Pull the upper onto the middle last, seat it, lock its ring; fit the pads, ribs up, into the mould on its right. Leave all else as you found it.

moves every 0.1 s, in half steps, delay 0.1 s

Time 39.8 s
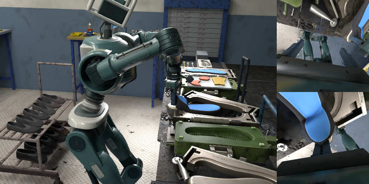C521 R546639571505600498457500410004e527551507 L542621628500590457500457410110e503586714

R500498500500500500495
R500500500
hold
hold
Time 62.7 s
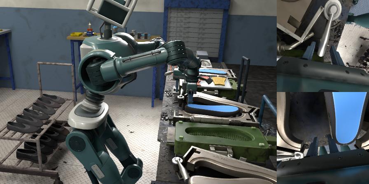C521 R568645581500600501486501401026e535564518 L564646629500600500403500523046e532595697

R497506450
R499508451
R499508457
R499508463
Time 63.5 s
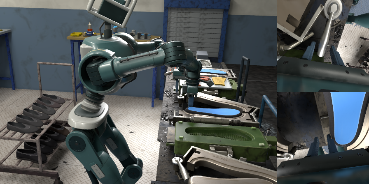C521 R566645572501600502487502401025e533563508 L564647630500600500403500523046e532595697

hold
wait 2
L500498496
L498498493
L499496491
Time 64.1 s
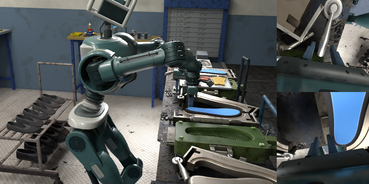C521 R566645572501600503487503401024e533563508 L564647629500600500403500523046e532595697

hold
hold
R501510475 L501500496502500501460
R502504494 L501502496502500501460
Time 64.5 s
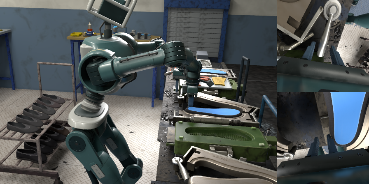C521 R566645572501600502487502401025e533563508 L564646629500600500403500523043e532595697

R502490511e503488531 L500502496500500500460
R499454515496504500500 L499500497500500500466
R493420508 L499498502
R482414479
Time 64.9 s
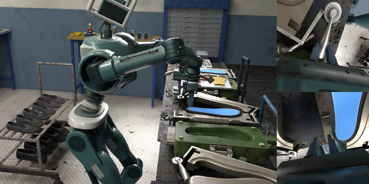C521 R566636574500600500485500401028e532558511 L564646628500600500403500524020e533595696

R474428450500500500532
R465452427 L499498504500498500500
R459474414e454478417 L496498500
R457484409e448482417 L481498487500492500500
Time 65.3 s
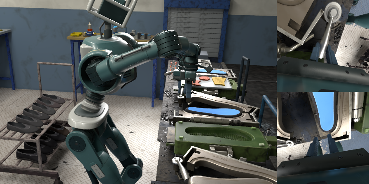C521 R559625560501600500485500401028e523551496 L564646628500600500403500524020e533595696

R455484409 L463498467500484500500
R456486407 L447498446500478500500
R456486405 L437498430500472500500
R457486407e428510424 L436498419500470500500
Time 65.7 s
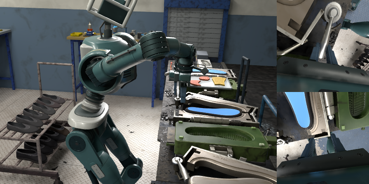C521 R549621540501600500485500401058e509551477 L554646617500600500400500509020e537597691

R457484407e422512428 L438498413500470500500e554506428
R457484407e419522432 L443498411500472500500
R458486406e414532434 L449498408500472500500
R458486406e413540442 L457498414500474500500
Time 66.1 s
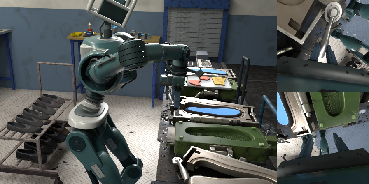C521 R540618519501600500485500401060e491556462 L541646599499600500401499488020e549599673

R457486407e412546448 L468498426500478500500
R457484407e413552457 L478498445501484498500
R458484406 L486498463501490498500
R459486410 L492498476501494498500
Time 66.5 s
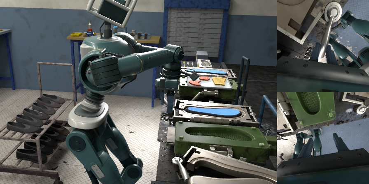C521 R530615499501600500485500401060e471568452 L535646587499600500403499475020e554600659

R463486416 L492498480501496498500
R473488435 L494498483501496498500
R481492453 L494498483501496498500
R490496475 L494498483500496500500
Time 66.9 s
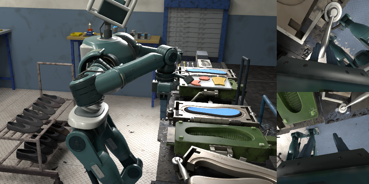C521 R523612485501600500485500401060e460579450 L534646583499600500404499471020e555600655

L494498483500496500500
L494498487500496500500
hold
hold
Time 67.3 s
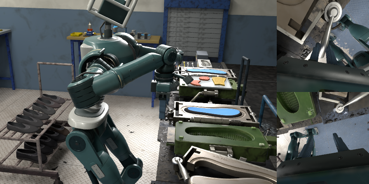C521 R523612484500600499485499401060e459580450 L533646582499600500404499471020e555600653

hold
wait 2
R498500495
R498500493
hold
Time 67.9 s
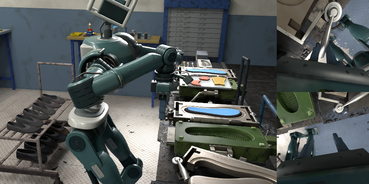C521 R523612484500600499485499401060e459580450 L533646582499600500404499471020e555600653

hold
hold
R497502497 L485498482500480500500
L475498476500464500500
L464498470497458501500
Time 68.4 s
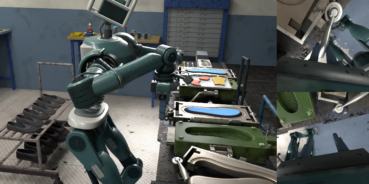C521 R523612484500600499485499401060e459580450 L533646582501600501407501464022e555601651

L459498468497456501500
L458498463497454501500
L461498460495456502500
L463498456495458502500
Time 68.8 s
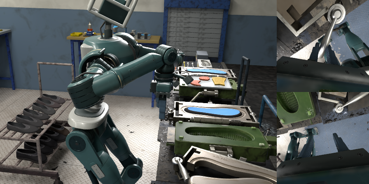C521 R523612484500600499485499401060e459580450 L528647579501600502421502438022e556602646

L465498455495458502500e505490459
L467498451495458502500e506478460
L470498448493458502500e503486458
L473498447493458502500
